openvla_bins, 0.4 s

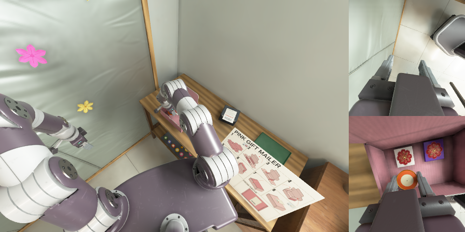R -23 -34 1005, 22 38 90, 67 61 -42, 52. L -479 142 702, -9 47 88, 76 60 -24, 70. Base. Head -20 56. Camera 1635, 0 -56 -83

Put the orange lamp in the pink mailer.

128 141 147 128 128 128 115 128 128 128 128 128 128 191 128 128 128 128 128
